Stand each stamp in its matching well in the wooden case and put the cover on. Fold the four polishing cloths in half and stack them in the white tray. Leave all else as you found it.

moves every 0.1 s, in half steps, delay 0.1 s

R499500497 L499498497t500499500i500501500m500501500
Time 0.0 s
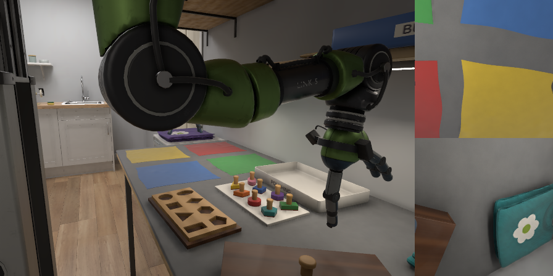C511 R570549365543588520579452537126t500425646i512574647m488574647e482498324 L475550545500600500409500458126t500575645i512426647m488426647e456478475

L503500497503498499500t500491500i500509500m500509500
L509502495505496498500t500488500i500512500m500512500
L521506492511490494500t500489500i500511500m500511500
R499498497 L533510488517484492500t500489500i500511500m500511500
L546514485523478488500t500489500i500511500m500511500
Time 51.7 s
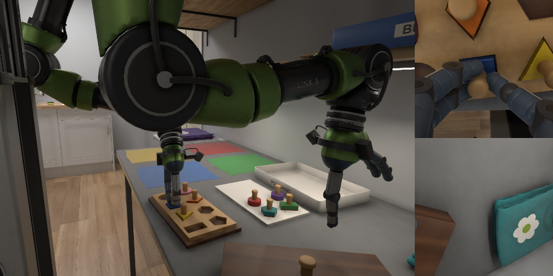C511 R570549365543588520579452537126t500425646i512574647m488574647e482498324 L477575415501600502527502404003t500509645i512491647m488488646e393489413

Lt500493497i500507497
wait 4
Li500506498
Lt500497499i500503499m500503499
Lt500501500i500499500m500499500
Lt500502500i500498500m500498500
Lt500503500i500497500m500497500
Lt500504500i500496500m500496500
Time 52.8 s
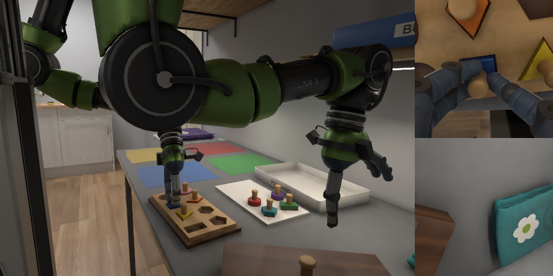C511 R570549365543588520579452537126t500425646i512574647m488574647e482498324 L477575415501600502527502404007t500511645i512489647m488485647e392489413

Lt500512500i500489500m500490500
Lt500515500i500486499m500488500
Lt500510500i500487499
Lt500504500i500495500m500496500
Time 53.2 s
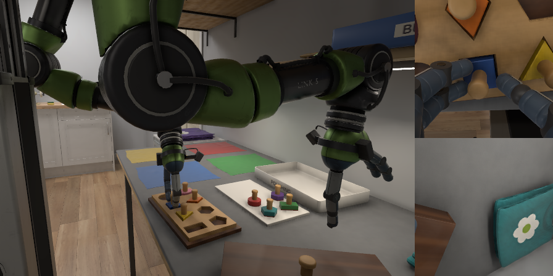C511 R570549365543588520579452537126t500425646i512574647m488574647e482498324 L477575415501600502527502404031t500524645i512477646m488475647e392489413

Lm500502500
Li500502500
Li500502500
hold
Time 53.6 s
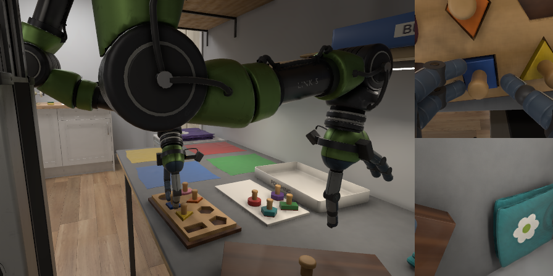C511 R570549365543588520579452537126t500425646i512574647m488574647e482498324 L477575415501600502527502404031t500525645i512477646m488477647e392489413

hold
L498488499
L500474500
L499450502
L507436505
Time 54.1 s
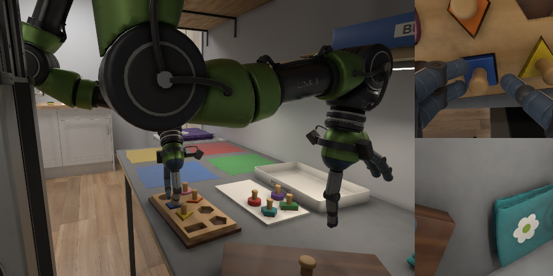C511 R570549365543588520579452537126t500425646i512574647m488574647e482498324 L477572416501600502527502404030t500525645i512477646m488477647e392488413

L528438510500496500500
L555450515500492500500
L580470521499490502500
L592486524497490501500
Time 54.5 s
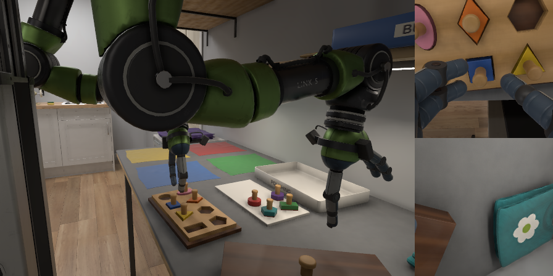C511 R570549365543588520579452537126t500425646i512574647m488574647e482498324 L484563418501600502530502405030t500525645i512477646m488477647e396490414

L598496526497490501500
L598500524498490499500
L598500524500488500500
L596500524500488500500
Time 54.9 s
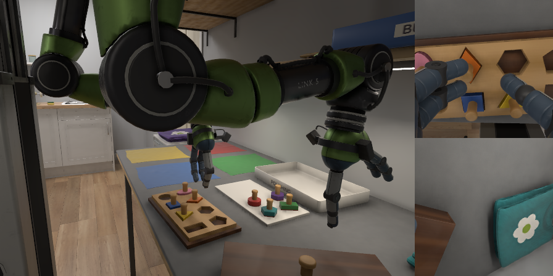C511 R570549365543588520580452537126t500425646i512574647m488574647e482498324 L498563421500600501535501406030t500525645i512477646m488477647e407494416

L596498525500488500500
L596498525500490500500
L598498526500490500500
L598498524501490498500
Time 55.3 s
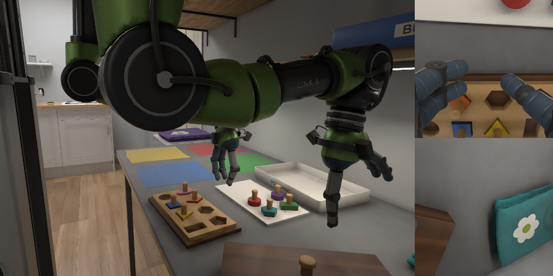C511 R570549365543588520579452537126t500425646i512574647m488574647e482498324 L516563426500600501542501409030t500525645i512477646m488477647e426498421

L598500524499488497500
L596500525499488497500
L596498525498488499500
L596498525500490500500
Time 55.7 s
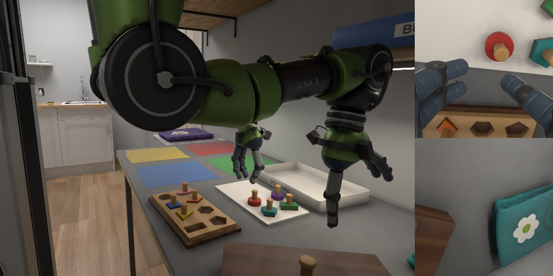C511 R570549365543588520580452537126t500425646i512574647m488574647e482498324 L532563430500600500548500412030t500525645i512477646m488477647e440498425

L598498524500490500500
L596502525500490500500
L585518521500490500500
L568538518500492500500
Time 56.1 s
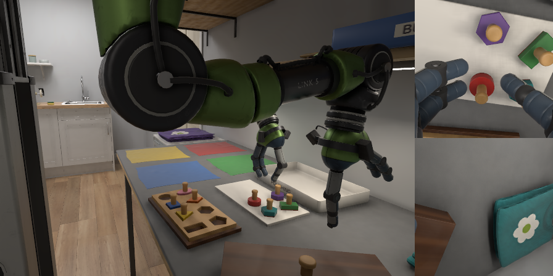C511 R570549365543588520580452537126t500425646i512574647m488574647e482498324 L548564434499600500553500415030t500525645i512477646m488477647e456495429

L543556512501494498500
L519560506
L504552502
L498536499
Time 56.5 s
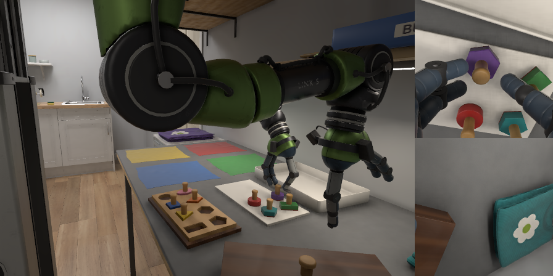C511 R570549365543588520580452537126t500425646i512574647m488574647e482498324 L554572436499600500555500416030t500525645i512477646m488477647e463492430

L498520499
L498508499
hold
hold
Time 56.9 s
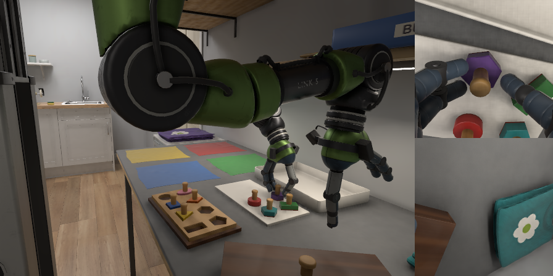C511 R570549365543588520580452537126t500425646i512574647m488574647e482498324 L554576436500600500555500416030t500525645i512477646m488477647e465492431

hold
Lt500496500i500504500m500505500
hold
Lt500496500i500504500m500505500
Lt500496500i500504500m500505500
Lt500496500i500504500m500505500
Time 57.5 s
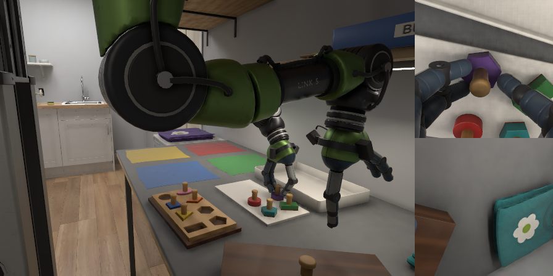C511 R570549365543588520579452537126t500425646i512574647m488574647e482498324 L554576436500600500555500416023t500521645i512481646m488481647e465492431

Lt500496500i500504500m500505500
Lt500496500i500504500m500505500
Lt500496500i500504500m500505500
Lt500496500i500504500m500505500
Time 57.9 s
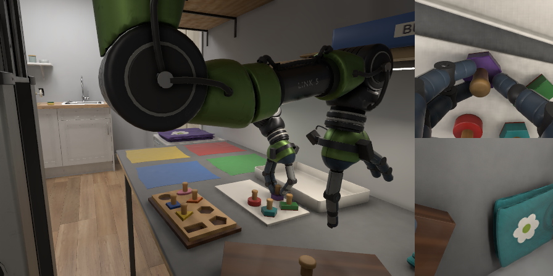C511 R570549365543588520580452537126t500425646i512574647m488574647e482498324 L554576436500600500555500416013t500516645i512485646m488487647e465492431

Lt500496500i500505500m500505500
Lt500496500i500505500m500505500
Lt500499500i500501500m500501500
Lt500496498i500502498m500504498
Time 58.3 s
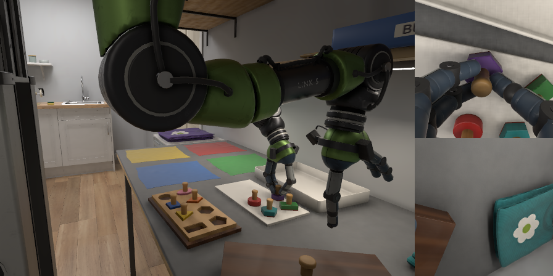C511 R570549365543588520579452537126t500425646i512574647m488574647e482498324 L554576436500600500555500416006t500513646i512489647m488491647e465492431

Lt500492496i500505497m500506496
Lt500490495i500508497m500508496
hold
Li500508497
